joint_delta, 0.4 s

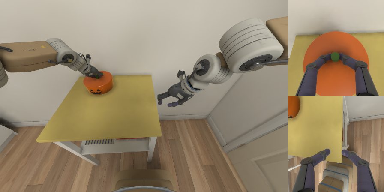R joints 125 27 -109 120 -53 3 -82, 404 -98 132, 28 33 -90, 2 -94 -34, 30, tips 0 -23 146, 0 23 146. L joints 107 24 -123 60 -43 -2 -135, 680 317 89, 63 3 -78, 6 -100 0, 11, tips 0 13 145, 0 -15 146. Torso joints 371. Base. Head 0 46. Camera 114 -1 481, 69 0 -72, 0 -100 0

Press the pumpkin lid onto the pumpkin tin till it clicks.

R500499500494500504496501t500499499i500501500 L479493495482511506495489t500478489i500534482 T499
